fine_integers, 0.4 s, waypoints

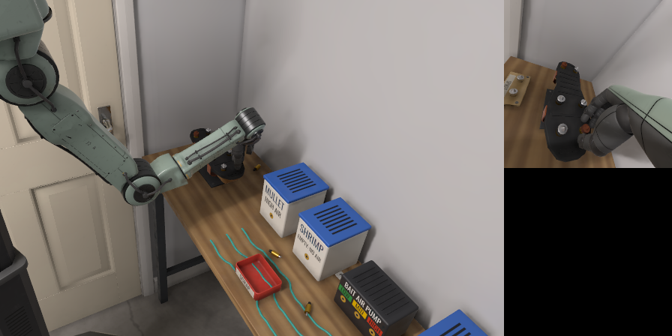R 658 -109 119, 0 0 -100, 80 60 0, 23, tips 19 35 149, 31 77 150, 8 77 150, -14 49 77. Base. Camera -297 -787 1014, 66 43 -62, 60 -79 9
65821,-10946,11891,-14108,-28018,-37,2296,1943,3504,14865,3107,7734,14996,756,7685,14961,-1355,4946,7716,0,0,0

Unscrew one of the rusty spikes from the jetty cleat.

65767,-10809,11805,-21740,-22640,36,2272,1890,3488,14793,3077,7778,14932,854,7683,14960,-1359,4840,7955,3,0,3
